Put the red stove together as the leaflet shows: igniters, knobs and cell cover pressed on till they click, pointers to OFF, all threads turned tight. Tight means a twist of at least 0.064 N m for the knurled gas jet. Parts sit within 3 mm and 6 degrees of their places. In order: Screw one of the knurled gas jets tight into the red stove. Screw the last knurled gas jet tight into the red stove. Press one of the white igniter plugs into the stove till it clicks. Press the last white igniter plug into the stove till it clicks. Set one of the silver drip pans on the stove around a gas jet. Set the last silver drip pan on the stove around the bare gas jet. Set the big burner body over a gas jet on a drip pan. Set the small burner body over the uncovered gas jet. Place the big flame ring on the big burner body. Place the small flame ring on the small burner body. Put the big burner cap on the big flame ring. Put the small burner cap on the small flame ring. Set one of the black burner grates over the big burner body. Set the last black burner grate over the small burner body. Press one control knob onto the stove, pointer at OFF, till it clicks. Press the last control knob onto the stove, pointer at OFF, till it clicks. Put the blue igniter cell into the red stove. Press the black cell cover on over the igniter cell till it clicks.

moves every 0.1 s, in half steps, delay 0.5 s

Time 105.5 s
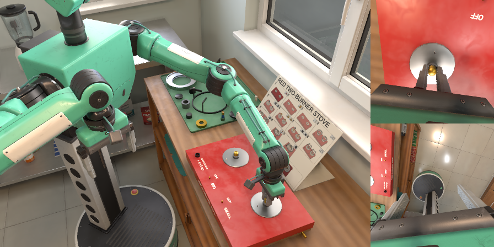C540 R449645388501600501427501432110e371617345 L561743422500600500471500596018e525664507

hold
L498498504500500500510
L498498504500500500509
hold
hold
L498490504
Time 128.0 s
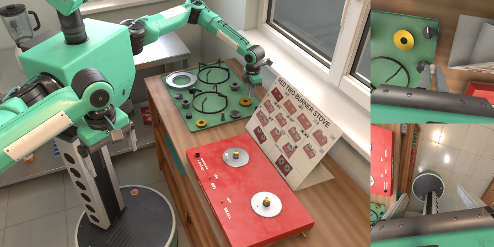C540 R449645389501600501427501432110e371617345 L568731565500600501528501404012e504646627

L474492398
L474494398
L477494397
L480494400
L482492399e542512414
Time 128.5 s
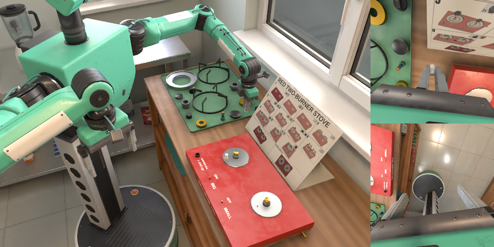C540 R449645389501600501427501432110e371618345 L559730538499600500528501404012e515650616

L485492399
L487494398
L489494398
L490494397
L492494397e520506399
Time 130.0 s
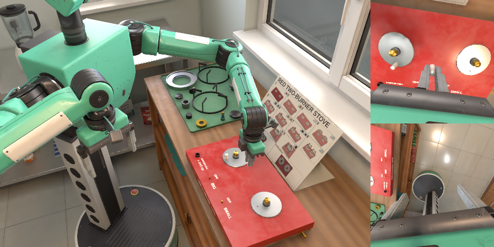C540 R449645388501600501427501432110e371617345 L549726451499600500528501404012e537660543

L506548468
L503540493
L502524505
hold
hold
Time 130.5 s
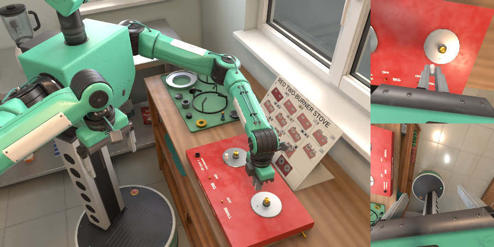C540 R449645388501600501427501432110e371617345 L551727423499600501528501404012e530661514

hold
hold
hold
L499498506
hold
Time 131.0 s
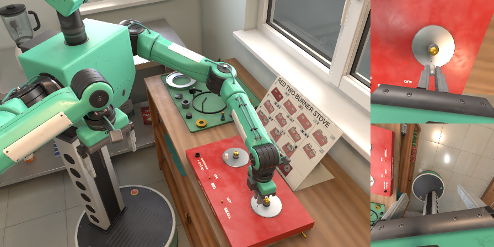C540 R449645388501600501427501432110e371617345 L552736419500600500528500404012e526664508

L499498506
hold
hold
L497512501
L497526501
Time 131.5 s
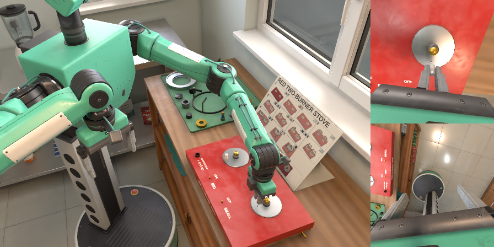C540 R449645388501600501427501432110e371617345 L552736419500600500528500404012e526664508

L497526503
L498522504
L498520505
L498518505
L498516505
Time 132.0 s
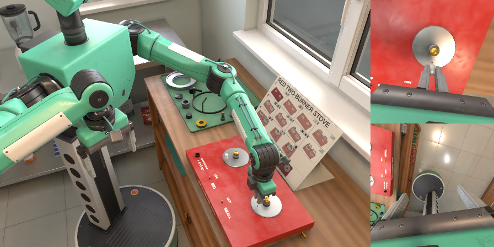C540 R449645388501600501427501432110e371617345 L552737419500600500528500404012e526665508

hold
hold
hold
L498500504
L498494504
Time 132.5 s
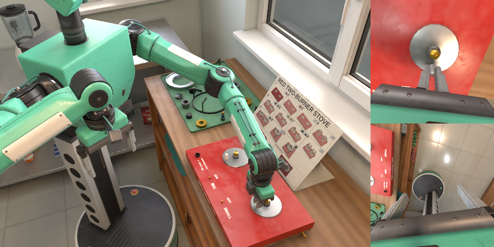C540 R449645388501600501427501432110e371617345 L552742419501600500528500404012e525668507

L499494502
hold
hold
hold
L498498504
hold
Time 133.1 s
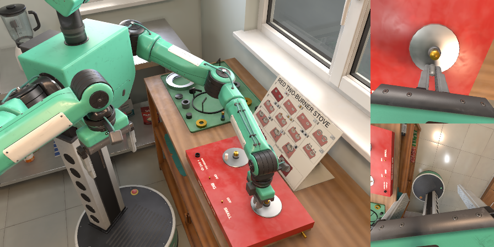C540 R449645388501600501427501432110e371618345 L552743419500600500528500404012e524668507

hold
hold
L498498504500500500510
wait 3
L498496504
L499476502
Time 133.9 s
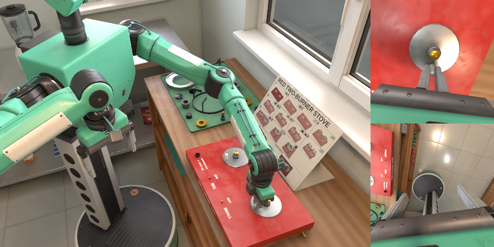C540 R449645388501600501427501432110e371617345 L552743419500600500528500404012e524668507

L500452504
L497434525500500500497
L493428549500502500497
L491450577e538478581
L489480601
L488500609501502503500
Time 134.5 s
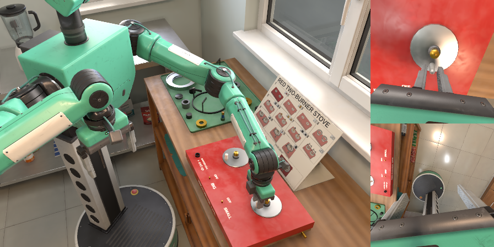C540 R449645388501600501427501432110e371617345 L552740419500600500528500404022e525667507

L484502607
L481504608499502502500
L481504608500504500500e507496604
L481504610
L480504607
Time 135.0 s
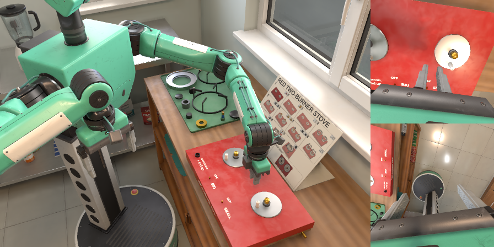C540 R449645388501600501427501432110e371618345 L550728437501600500526500404019e534662526

L479504609501502503500
L478504606
L476504606502502501500
L474502605502504501500e475486592
L474502605e470480594
